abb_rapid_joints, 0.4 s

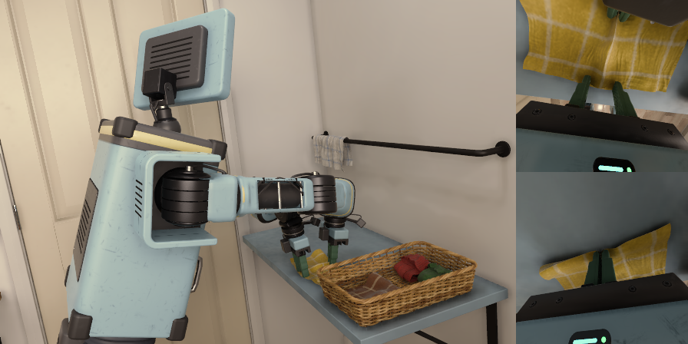R joints 101 -2 -103 48 98 -78 -119, 548 9 815, -16 4 -99, -20 -98 0, 2. L joints 87 18 -87 99 59 -87 70, 446 25 814, 11 -1 -99, -19 -98 -1, 39. Torso joints 444. Base. Camera -157 -1036 1352, 42 89 -17, 89 -44 -13
T_ROB_R: MoveAbsJ [100.8,-2.2,-102.7,47.8,98.5,-77.7,-119.2], vmax, fine, tool0;
T_ROB_R: g_MoveTo 2.4;
T_ROB_L: MoveAbsJ [86.8,17.8,-87.3,98.5,59.4,-86.8,69.9], vmax, fine, tool0;
T_ROB_L: g_MoveTo 39.5;
Set_torso [444.1];
Set_base [0.0,0.0,0.0];

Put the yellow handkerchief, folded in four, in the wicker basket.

T_ROB_R: MoveAbsJ [100.5,-2.4,-102.8,47.2,98.5,-77.7,-119.5], vmax, fine, tool0;
T_ROB_R: g_MoveTo 0.0;
T_ROB_L: MoveAbsJ [86.6,17.8,-87.5,98.3,59.0,-86.5,69.8], vmax, fine, tool0;
T_ROB_L: g_MoveTo 33.5;
Set_base [0.0,-0.1,0.0];
